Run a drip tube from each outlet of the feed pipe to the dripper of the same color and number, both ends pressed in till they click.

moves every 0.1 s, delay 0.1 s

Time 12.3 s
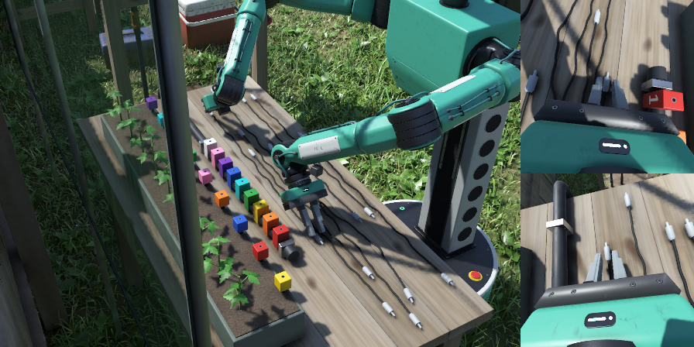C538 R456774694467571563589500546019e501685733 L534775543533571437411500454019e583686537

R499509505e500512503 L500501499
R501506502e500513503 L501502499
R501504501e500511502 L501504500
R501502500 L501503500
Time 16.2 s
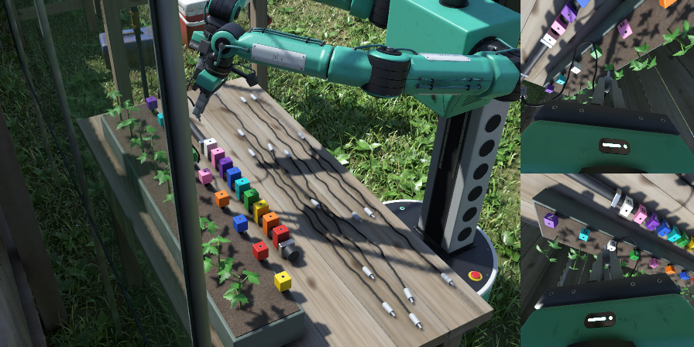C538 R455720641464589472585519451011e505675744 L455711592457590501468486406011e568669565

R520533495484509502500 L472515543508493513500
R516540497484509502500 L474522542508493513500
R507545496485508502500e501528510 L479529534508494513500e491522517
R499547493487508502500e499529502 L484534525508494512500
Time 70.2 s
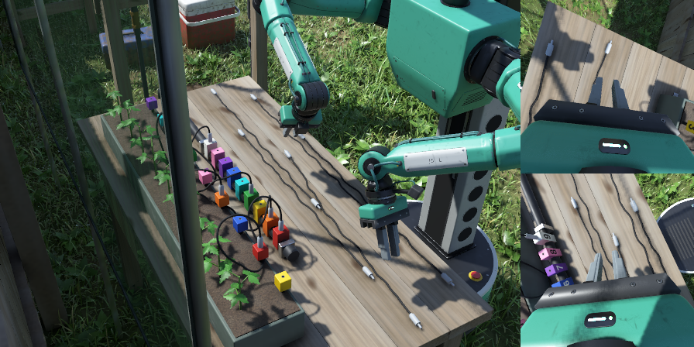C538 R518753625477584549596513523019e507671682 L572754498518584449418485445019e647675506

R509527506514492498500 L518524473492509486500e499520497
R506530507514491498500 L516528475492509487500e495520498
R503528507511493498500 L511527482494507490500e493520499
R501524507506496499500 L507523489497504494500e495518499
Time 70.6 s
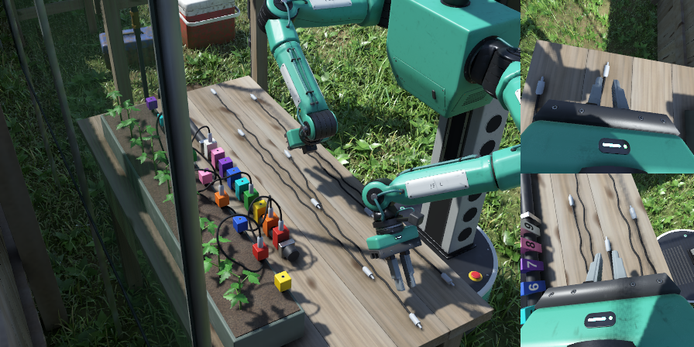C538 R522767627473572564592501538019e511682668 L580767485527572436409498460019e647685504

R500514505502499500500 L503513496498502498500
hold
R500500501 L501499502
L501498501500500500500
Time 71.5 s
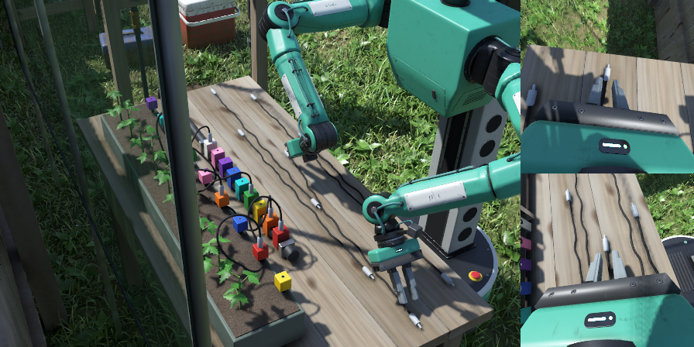C538 R522771628472571565592500539019e511684667 L580771483527571435408500461019e647688504

L500499502
hold
hold
R495503511 L503502494
R490506519 L506506488500501500500
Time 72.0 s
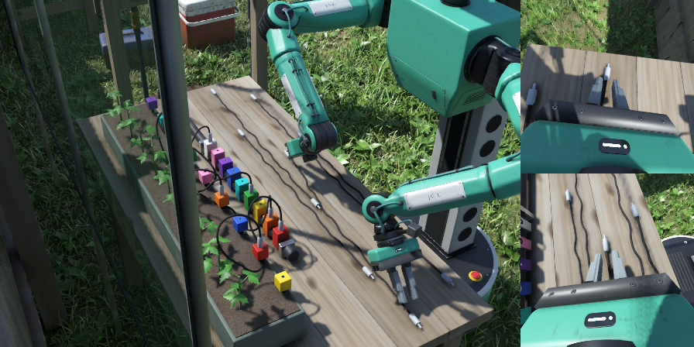C538 R521771628472571565592500539019e511684667 L580771483527571435408500461019e647688504

R490508520 L507508487
R493510515 L506509488
R496510509 L504509492e502511499
R499509506 L503508496e501512500
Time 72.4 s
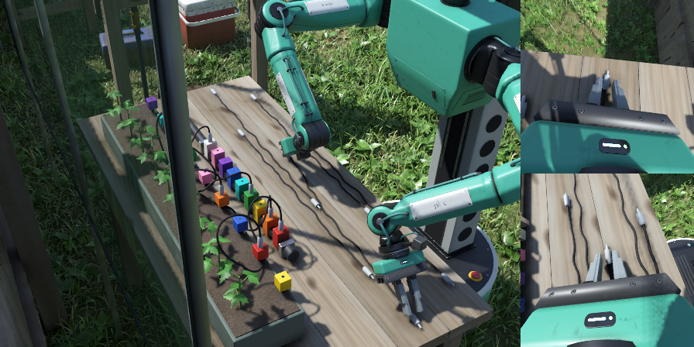C538 R518775635472571565592500539019e508685673 L583775477527571435407500462019e649689504

R500507503 L502506498e498507499
R500505502 L500503501e496504501
L500501502
hold
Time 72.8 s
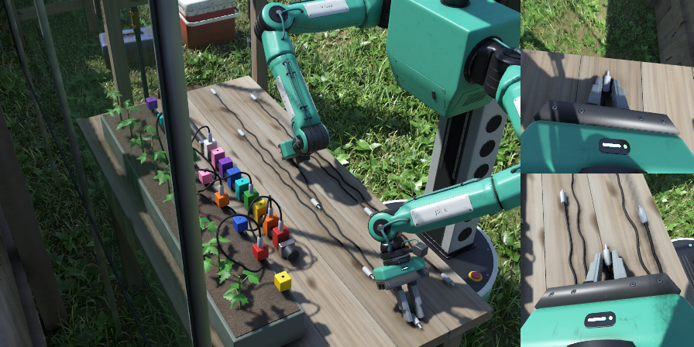C538 R517778636472571565592500539019e507688673 L583778476527571435407500462019e650693504

hold
R500499501500500500481 L500499501500500500481
hold
hold
hold
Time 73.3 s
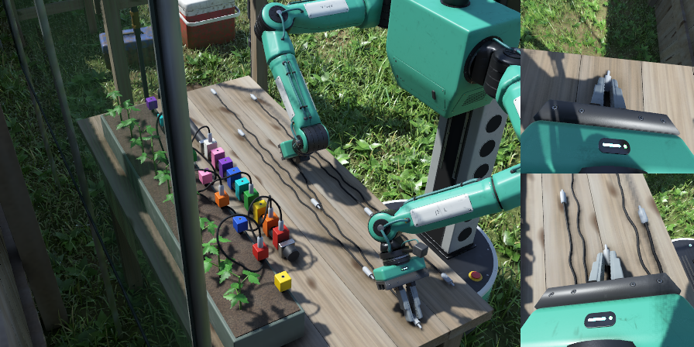C538 R517778636472571565592500539011e507688673 L583778477527571435407500462011e649693504

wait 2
R500490501 L500491501
R497479502 L498482503
R491465505496502501500e496473515 L493472507502497504500
R485455507492505502500 L487464510503495507500
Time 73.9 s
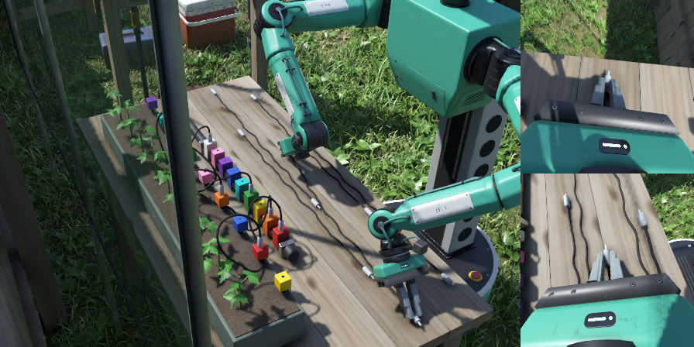C538 R517774636472571565592500539011e507685675 L583775477526571435407500462011e650692504

R480452508490507502500 L483461513505493509500
R476454509488508502500 L480464515506492511500
R472455509487508503500 L476465515506491512500
R469457509487508503500e498474540 L473466516506492512500
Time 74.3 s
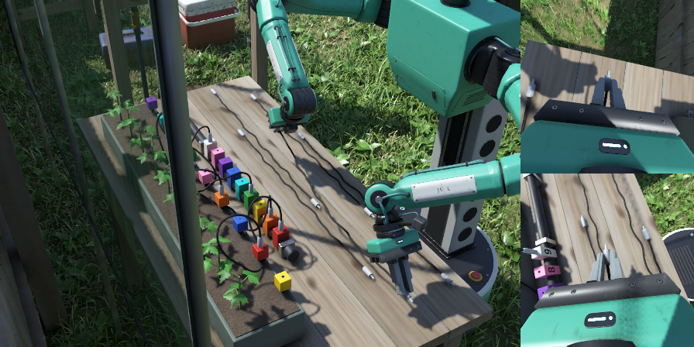C538 R508754639476579556595508529011e504671690 L575759482522579443412491453011e652687504

R466460509488508503500 L471466517506492512500
R464461508488508503500 L470467518506492512500e484489502
R461463508487508504500 L467467519506491512500e479488503
R460466507487508504500 L464468519506491512500e476489504
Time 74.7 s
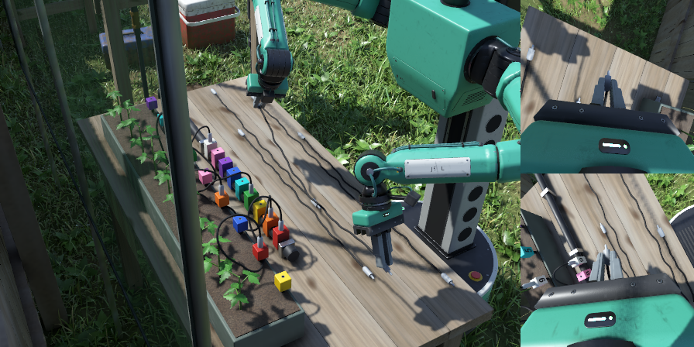C538 R493736643478588543597517515011e504661708 L563745489514587453422481441011e647683504

R459468506487508503500 L461469519506492512500
R458469504486508503500 L459470520506492512500
R459472502486508504500 L457471521506491512500
R462476501486508504500 L455472521506491513500
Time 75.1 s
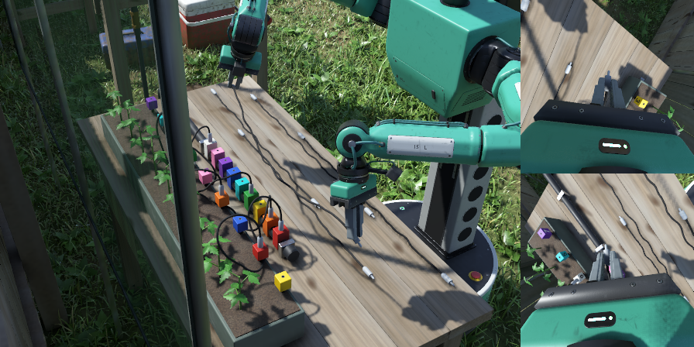C538 R475722645478594527597524498011e505658720 L546732498503593464435474429011e637678507

R466479497486508504500e501500507 L454475522507492513500e468493509
R471482494486508504500e500500503 L453477523507492513500e468493511
R478486490486508504500e499503501 L453478525506491513500e467495512
R484491487486509503500e498505500 L454481527506491513500e468497513
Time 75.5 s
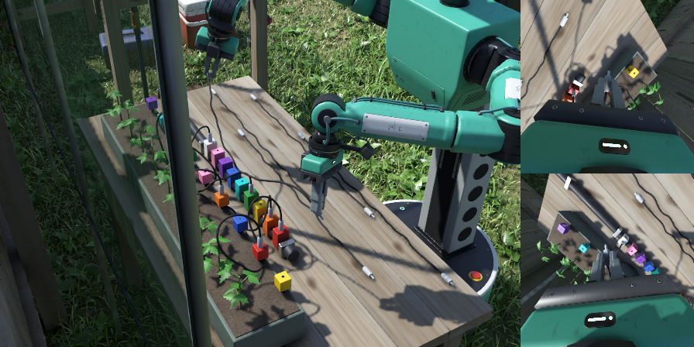C538 R458712643474596508594527478011e505658726 L522719509488596474452472417011e620674512

R490495484486508503500 L455484529506491513500e468499514
R496498482486508503500 L455485531506491514500e468499515
R502502481486508503500 L457488535506491513500
R507505482486508504500 L459490538507492513500
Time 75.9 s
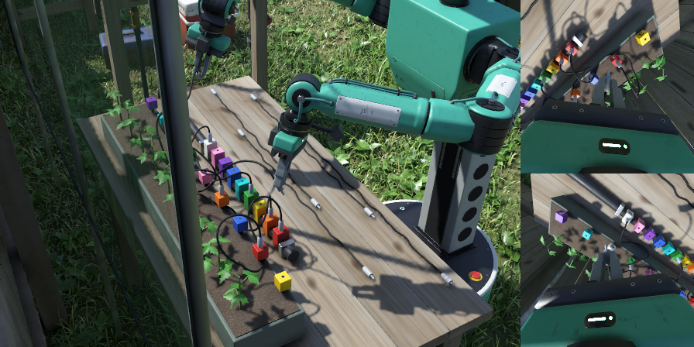C538 R454711636469595492588525460011e505661727 L502713523473594481471473408011e607674519

R511508483487508504500 L460494539506492513500
R513511485487508503500 L462496540506491513500e475504516
R516515489486508503500 L464500543506491513500e477505516
R518519492486508503500 L466502544506492513500e475507517
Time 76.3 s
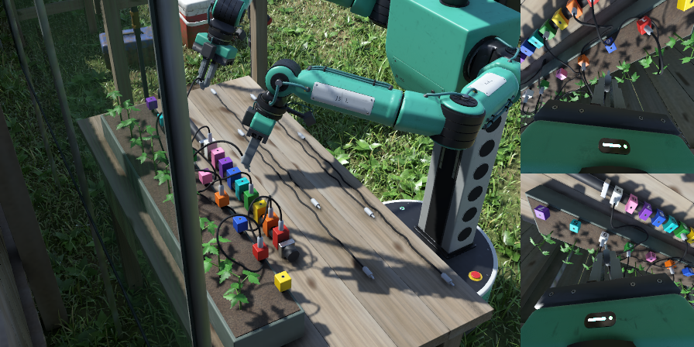C538 R457715629463590479582521447011e504663729 L487711538459590485486478404011e599675524

R519522496487508503500 L467505544506492513500e477510517
R520526498487508503500 L469508543507492513500e476510518
R519535499486508503500 L471515543507492512500
R516542499487508503500e496526509 L473520539506492512500
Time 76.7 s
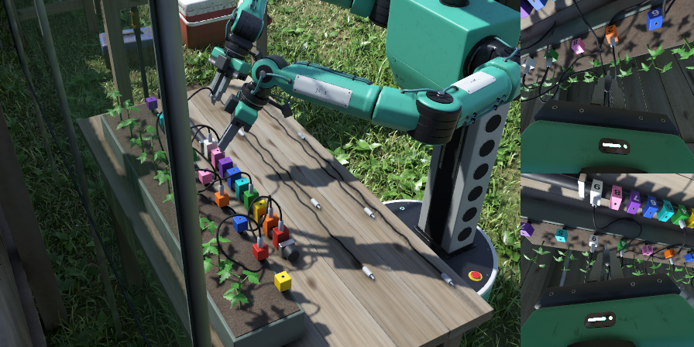C538 R465725626455583467573513433011e504669736 L472714558445582488502487401011e589678532

R508548498487507503500e495532502 L478528531506492512500
R500548495488507503500e495535500 L485534521505492512500
R494542494492505502500e496530495 L492534511504495508500
R492531493496502501500 L497529506502498504500
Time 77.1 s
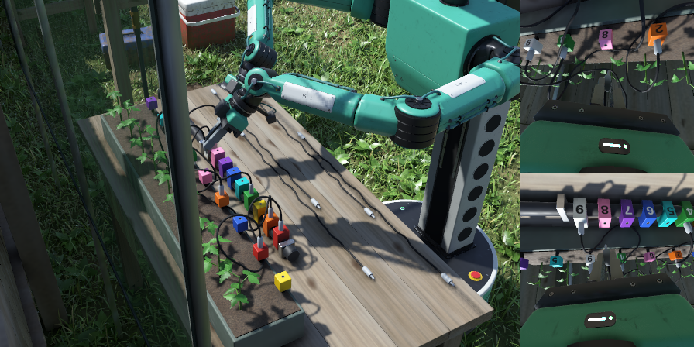C538 R469745625447573457565502424011e502682738 L462726572433573487516497401011e583686537

R494519495 L500521502
R496510497 L502515501
R499504499 L502507500
hold
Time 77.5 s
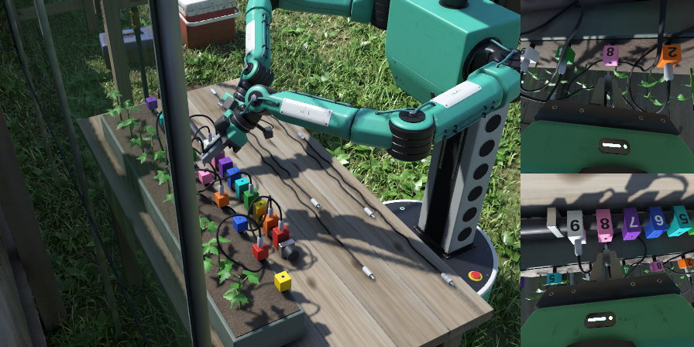C538 R465756623445571455563500423011e501689736 L460736574430571487518500402011e582694538

hold
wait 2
R501498499 L502499499
L502499498e501498500
hold
